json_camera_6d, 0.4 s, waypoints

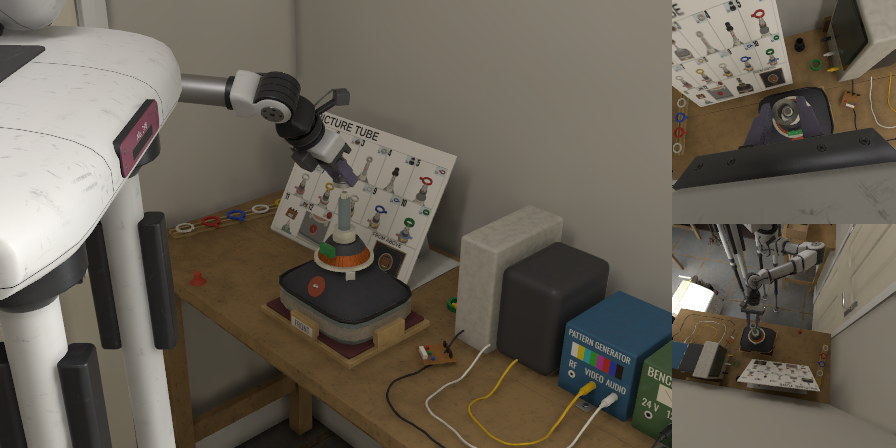R 12 -87 1468, 47 51 72, 67 33 -67, 35. Base. Camera 1635, 0 -90 -44
{"arm": {"position": [0.012, -0.087, 1.468], "rotation": [0.578, -0.794, 0.187, 0.666, 0.327, -0.671], "gripper": 0.035}, "base": [0.000, 0.000, 0.000]}

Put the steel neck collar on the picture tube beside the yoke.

{"arm": {"position": [0.015, -0.060, 1.483], "rotation": [0.578, -0.795, 0.187, 0.665, 0.325, -0.672], "gripper": 0.030}, "base": [0.000, 0.000, 0.000]}
